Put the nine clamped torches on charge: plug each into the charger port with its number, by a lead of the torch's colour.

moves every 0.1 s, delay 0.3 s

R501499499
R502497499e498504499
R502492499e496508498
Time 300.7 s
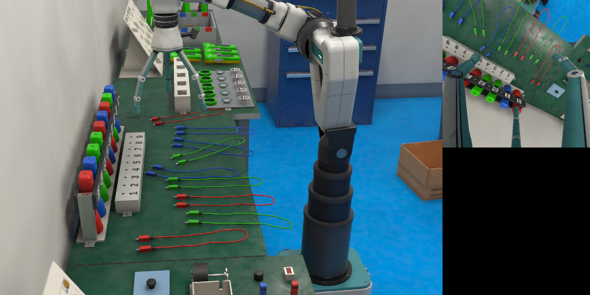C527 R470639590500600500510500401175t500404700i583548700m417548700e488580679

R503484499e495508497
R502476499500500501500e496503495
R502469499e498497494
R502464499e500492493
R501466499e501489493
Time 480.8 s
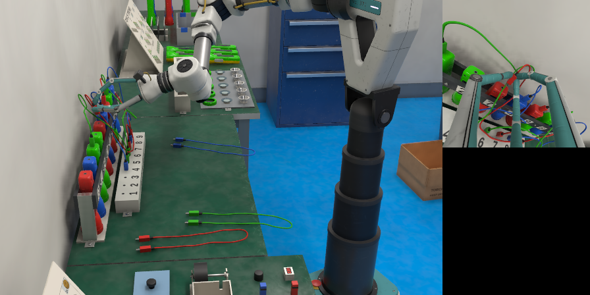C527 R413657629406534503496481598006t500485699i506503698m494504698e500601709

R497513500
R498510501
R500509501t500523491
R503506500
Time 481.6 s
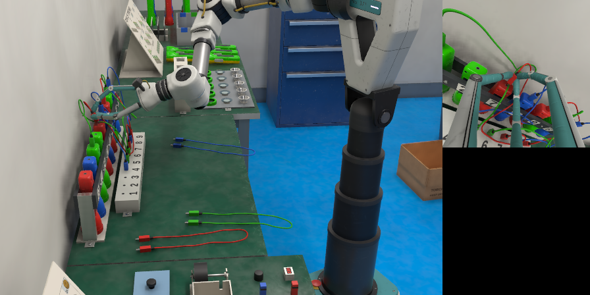C527 R411663628406534502496483599006t500485699i507503698m495504697e500603707

R508502501500500494500t500529488i485482491m511479491
R508502501500500494500i486482492
R508502501500500494500
Ri487482492m510478491
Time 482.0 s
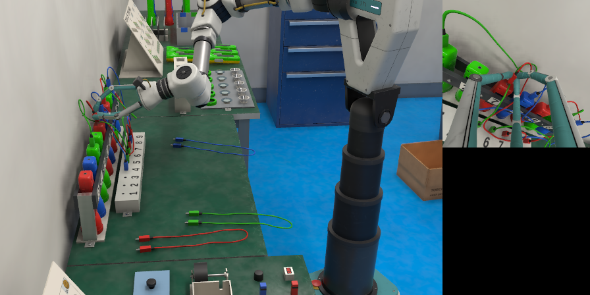C527 R413663628407537502496484599006t500485699i507503697m496503697e500602708

hold
hold
hold
R505505502498500501500t500532486i485480491m513477489
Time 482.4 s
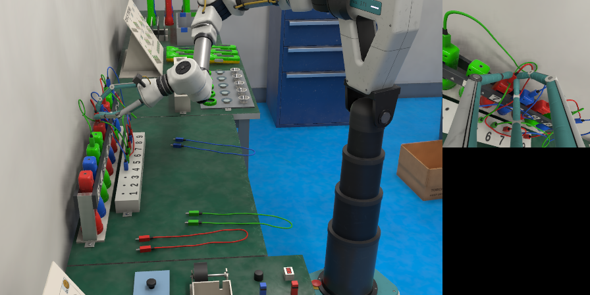C527 R414663629409541502495485599006t500485699i507502697m496503698e500600709

R506506503495500504500t500534484i483478489m515476487
R507508503494500505500m515475487
R506509503495500504500t500535484
R505510502497500502500
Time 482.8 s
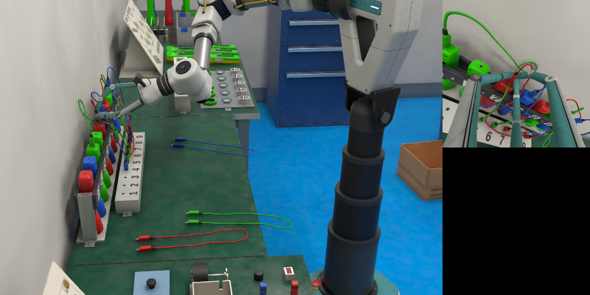C527 R414663629408539501496487599005t500485699i507502697m496503698e501601709

R504511501
Ri484478490m514474488
hold
hold
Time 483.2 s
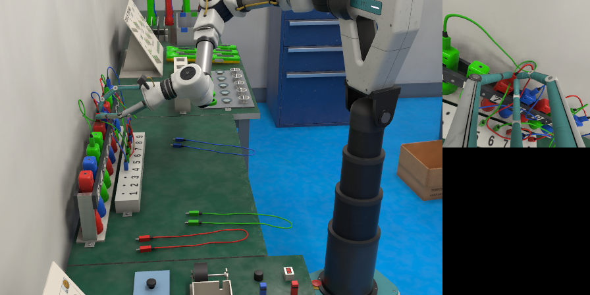C527 R414664629406534499496492600005t500485699i507502697m496503697e501603710

R504509501t500538483i480476488m516473486
R504510501500499498500t500540481i478475486m518471484
R504511501
R504512502
